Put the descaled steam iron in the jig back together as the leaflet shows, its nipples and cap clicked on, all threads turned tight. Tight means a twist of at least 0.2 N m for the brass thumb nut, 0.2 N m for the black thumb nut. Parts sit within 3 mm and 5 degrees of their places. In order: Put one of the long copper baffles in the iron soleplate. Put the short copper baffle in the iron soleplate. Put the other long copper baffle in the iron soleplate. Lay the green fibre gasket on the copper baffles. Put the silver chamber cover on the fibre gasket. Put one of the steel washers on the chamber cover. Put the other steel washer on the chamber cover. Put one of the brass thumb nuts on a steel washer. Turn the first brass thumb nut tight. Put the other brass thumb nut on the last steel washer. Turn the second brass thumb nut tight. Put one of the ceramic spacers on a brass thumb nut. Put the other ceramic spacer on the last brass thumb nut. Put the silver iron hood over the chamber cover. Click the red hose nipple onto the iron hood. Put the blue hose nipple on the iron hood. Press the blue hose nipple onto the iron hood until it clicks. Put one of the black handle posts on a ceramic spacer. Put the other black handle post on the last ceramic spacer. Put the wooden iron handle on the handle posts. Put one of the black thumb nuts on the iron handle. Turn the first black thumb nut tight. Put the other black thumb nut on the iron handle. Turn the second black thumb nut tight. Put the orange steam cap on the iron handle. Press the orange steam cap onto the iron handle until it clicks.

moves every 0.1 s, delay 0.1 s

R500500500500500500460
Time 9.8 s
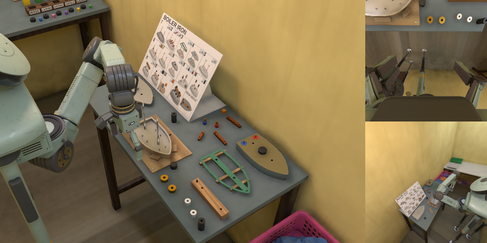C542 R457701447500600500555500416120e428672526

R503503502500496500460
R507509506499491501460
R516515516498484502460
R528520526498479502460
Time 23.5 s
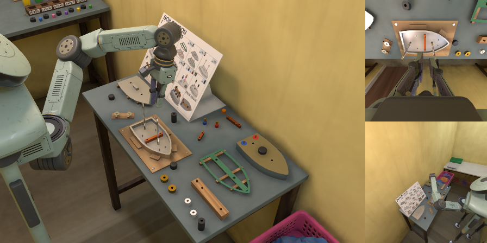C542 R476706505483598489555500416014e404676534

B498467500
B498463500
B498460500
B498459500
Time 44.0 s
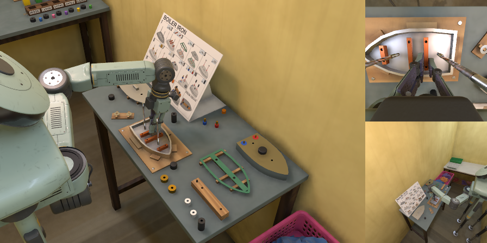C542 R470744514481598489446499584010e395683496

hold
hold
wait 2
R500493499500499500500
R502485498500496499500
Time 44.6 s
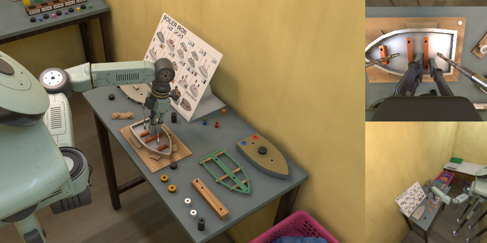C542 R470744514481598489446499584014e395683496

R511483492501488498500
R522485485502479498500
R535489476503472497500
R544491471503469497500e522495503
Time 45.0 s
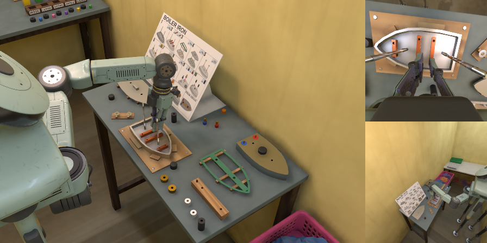C542 R476738510486598487430499571014e398678495

R548493467504468497500e527500505
R549495466504469498500e530506507
R551496465504469498500e535504506
R552498465504469498500e539505505
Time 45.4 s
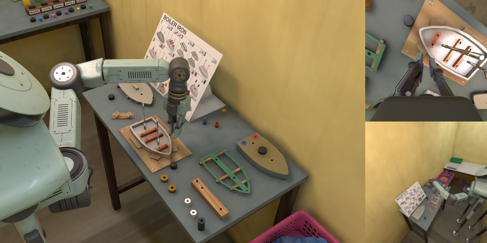C542 R493735498493599489408498539014e407679497

R550499466504470499500e542502502
R549500467504470499500e545505501
R549501467504469499500e547504498
R547504468504469500500e548498492
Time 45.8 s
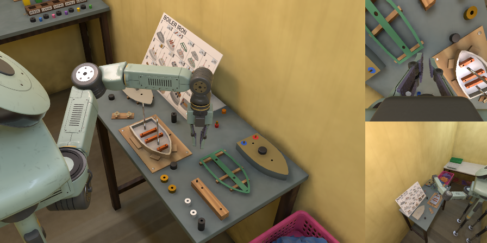C542 R514735484499600493400499497014e425680498

R541506472504471500500e543497490
R532507478504474500500e537505492
R521508486503479500500e525509496
R511508492502485500500
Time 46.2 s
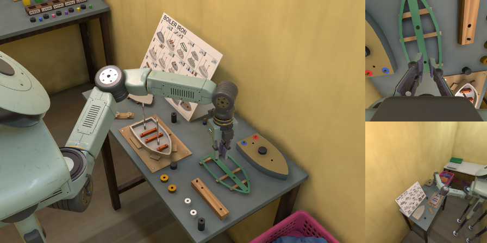C542 R531737472500600499410500457014e443680495

R504504498501492500500
hold
R500500500
hold
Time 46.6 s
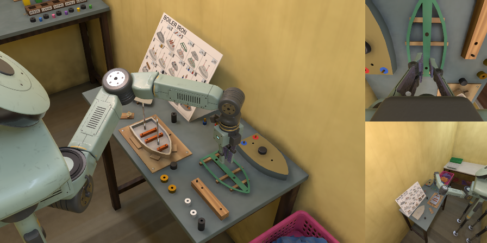C542 R534739470500600501417500444014e447682494

hold
hold
R500511500500500500522
R499521500
R499525500
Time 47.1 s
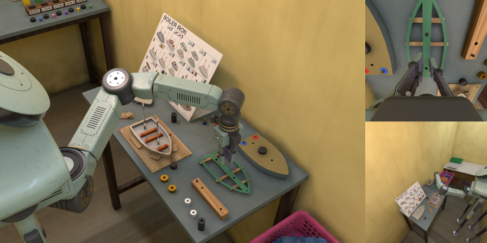C542 R534740470500600501417500445014e447682494

R500519500
R500511500
hold
hold
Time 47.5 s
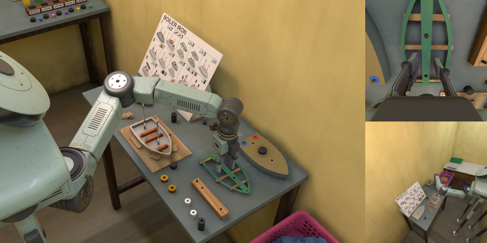C542 R534748470500600501417500445036e447686495

hold
hold
R500500500500501500482
hold
R500500500500500500500
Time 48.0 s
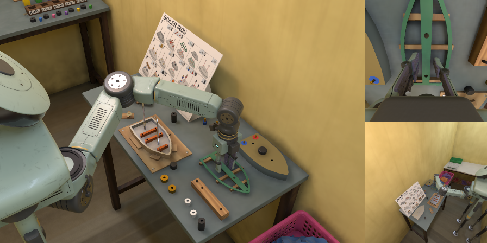C542 R533748470500600501416500445033e447686495

hold
hold
R500500500500500500497
hold
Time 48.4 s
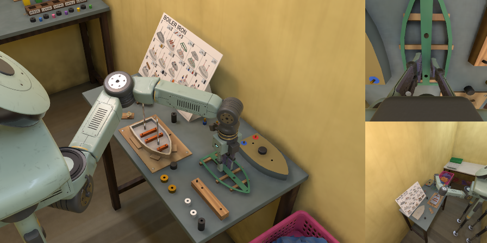C542 R533748470500600501416500445020e447686495

hold
R500492501
R498484503
R491477511
R482473521
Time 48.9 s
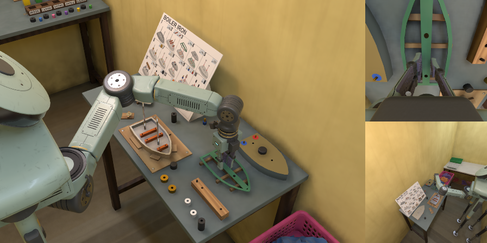C542 R533745470500600501416500445020e447684495

R472468531
R464465536
R458465537
R455466537e455491502
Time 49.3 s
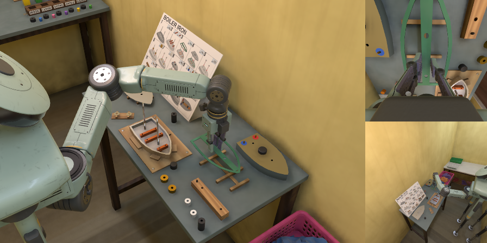C542 R523733481500600501416500445020e434679496

R453468534e456493500
R450468532e455493497
R447470529
R446472526
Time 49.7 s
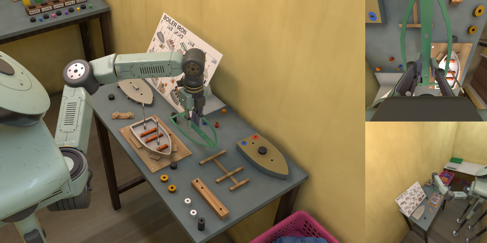C542 R504719496500600501416501445020e415675496

R443476524
R443480520
R447489515
R456498510
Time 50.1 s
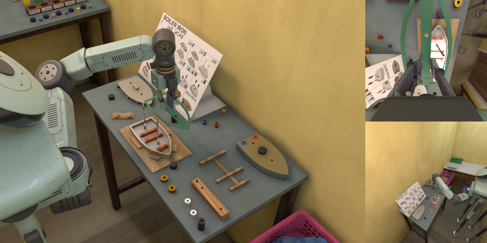C542 R478708507501600501416501445020e391674491

R471508506
R485512503
R495509501
hold
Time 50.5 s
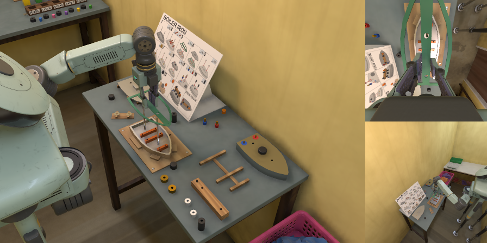C542 R468710509500600501416501445020e384676490

hold
hold
hold
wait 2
R500506500
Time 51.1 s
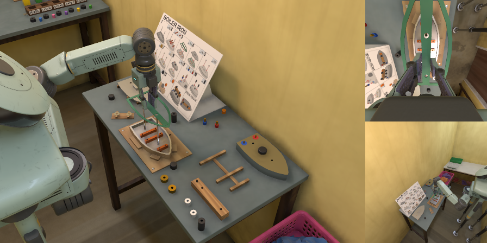C542 R467711509500600501416500445020e383677490

R500512500e499508503
R500516500e498511504
R500517500
R500525500
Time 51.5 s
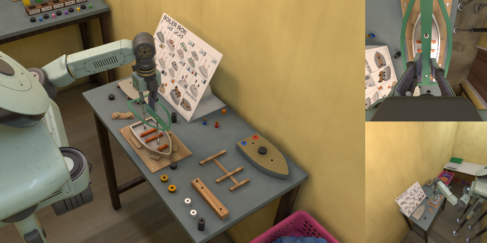C542 R467717509500600501416500445020e382680491

R500535500
R500541500
R500539500
R499533500
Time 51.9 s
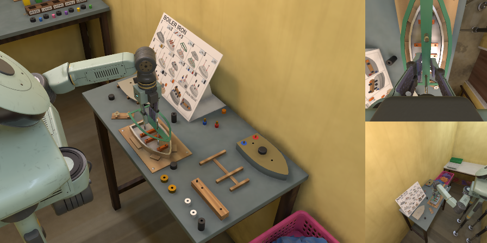C542 R467732509500600501416500445020e380687492

R500524500
R500518500501499500500
R500514500
R500512500500500500500
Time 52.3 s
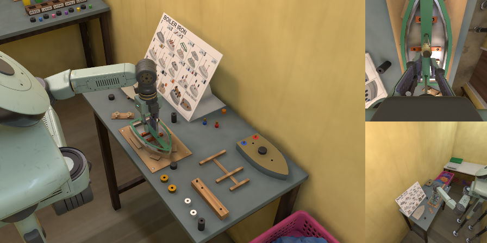C542 R467740509499600501417500444020e379690493

R500510500
hold
hold
hold
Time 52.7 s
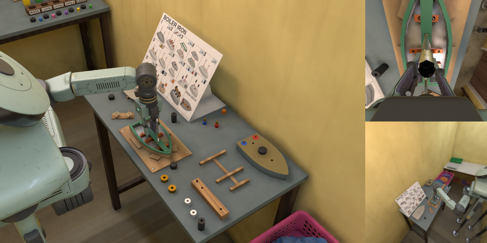C542 R467743509500600501417500445020e379692493

R500500500500500500506
hold
hold
hold
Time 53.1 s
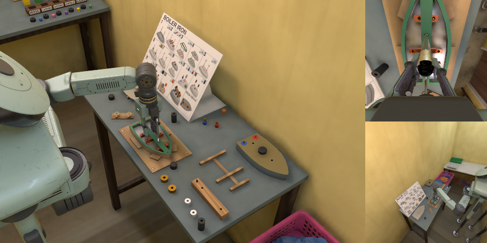C542 R467743509500600501417500445026e379692493

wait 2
R500490500500500500505
R500478500
R500460500e505482497
R500448500e507478496
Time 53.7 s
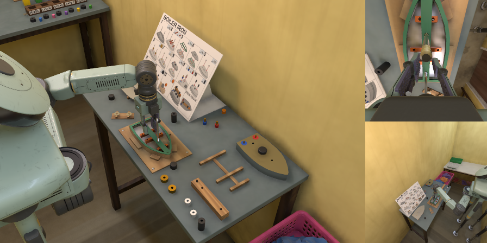C542 R467739509500600501417500445031e379690493

R500445500e509476496
R500447501
R499458505
R497470513
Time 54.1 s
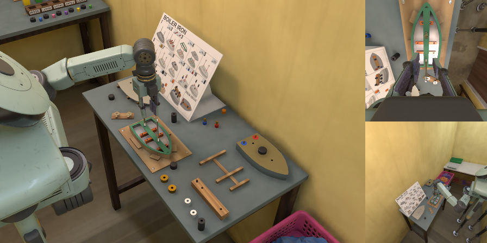C542 R467717509500600501417500445031e382680491

R492485530
R486496547
R483507558
R482514563
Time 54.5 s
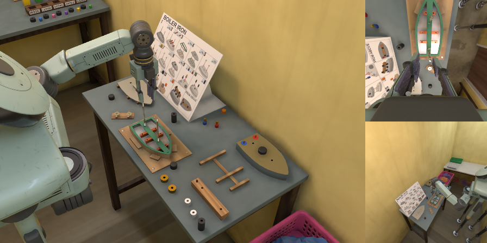C542 R463709523500600500417500445031e385679491

R482519564
R482522562
R482524562
R482526562
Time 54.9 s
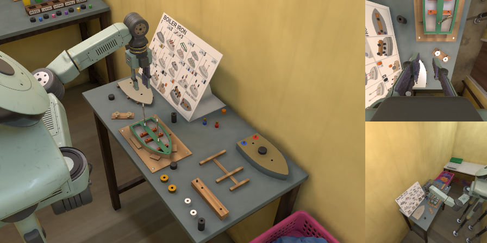C542 R457716546500600500417500445031e389682494

R483528560
R483529558
R485528550
R489525540
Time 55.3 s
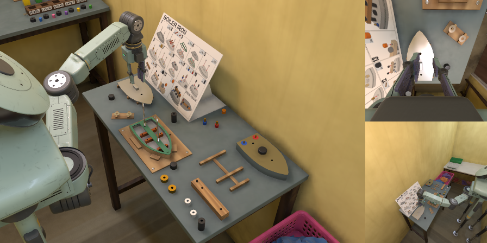C542 R450726570500600499417500445031e400688499

R492521527
R496516516
R498510507
hold
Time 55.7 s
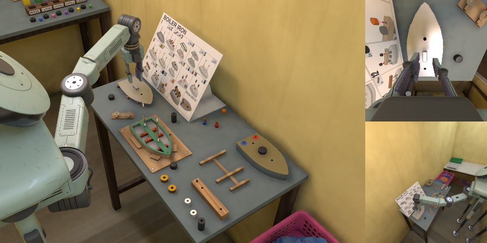C542 R446735582500600500417500445031e410693502

hold
hold
R500500501
hold
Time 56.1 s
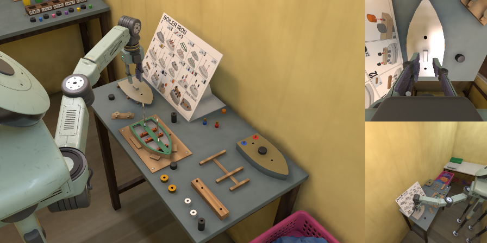C542 R446736583500600501417500445031e410693502

hold
hold
R500511500
R500521501
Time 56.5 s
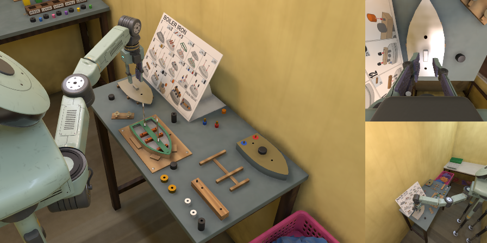C542 R447736583500600501417500445031e410693502

R500524501
R500519501
R500511500
hold
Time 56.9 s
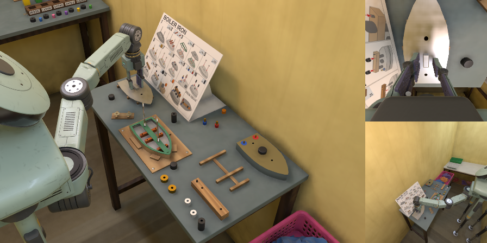C542 R447745583500600501417500445031e408697502

hold
hold
R500500500500500500478
hold
hold
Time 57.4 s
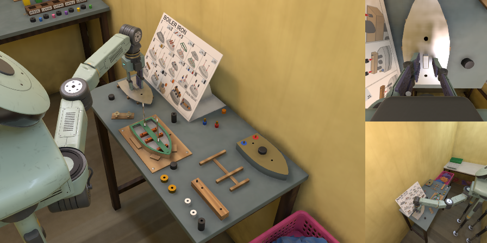C542 R447745583500600501417500445024e408698502

hold
hold
hold
hold
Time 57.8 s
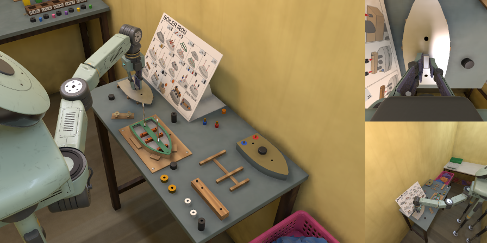C542 R447745583500600501417500445014e408698502

hold
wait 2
R500490499
R503479497
R511466487
